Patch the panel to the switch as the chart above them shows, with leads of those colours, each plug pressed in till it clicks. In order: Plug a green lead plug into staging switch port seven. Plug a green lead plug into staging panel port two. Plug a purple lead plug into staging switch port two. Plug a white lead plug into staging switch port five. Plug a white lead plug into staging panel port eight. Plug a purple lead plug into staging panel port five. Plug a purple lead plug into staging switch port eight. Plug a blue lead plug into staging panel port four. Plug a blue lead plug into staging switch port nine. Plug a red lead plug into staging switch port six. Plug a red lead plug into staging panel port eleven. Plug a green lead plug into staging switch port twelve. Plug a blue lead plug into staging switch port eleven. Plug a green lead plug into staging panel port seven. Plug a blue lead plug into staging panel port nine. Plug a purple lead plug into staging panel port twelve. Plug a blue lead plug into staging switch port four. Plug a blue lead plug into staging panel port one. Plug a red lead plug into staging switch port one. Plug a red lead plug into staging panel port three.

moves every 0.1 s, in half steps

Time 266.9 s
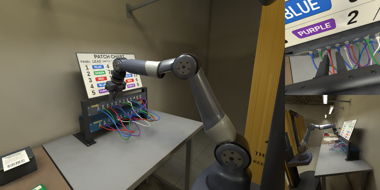C513 R455551460467590529566500575020e545504398

R579440529487490484503
R581442533486488483500
R580442534486488483500
R577446533486490483500
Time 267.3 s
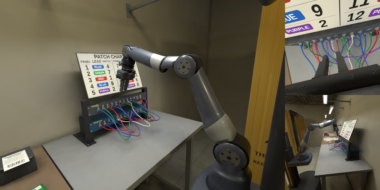C513 R472538466476595518560500580023e548505404

R569452529488490486500
R552464521492492488500
R532478512495496492500
R513492506
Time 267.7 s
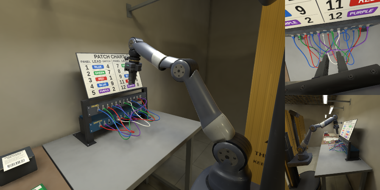C513 R483530471484598510555500584023e546510411

R504498499
hold
hold
hold
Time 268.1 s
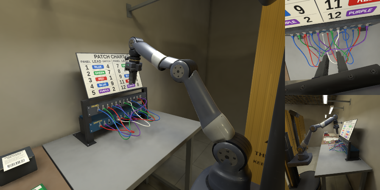C513 R484530471484598510555500584023e546510412

hold
hold
hold
hold
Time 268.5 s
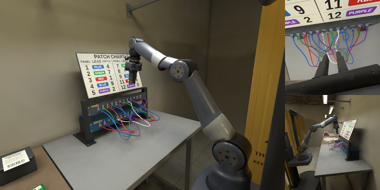C513 R483530471484598510555500584023e546510412

hold
hold
hold
hold
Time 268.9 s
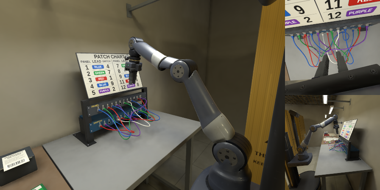C513 R483530471484598510555500584023e546510412

done
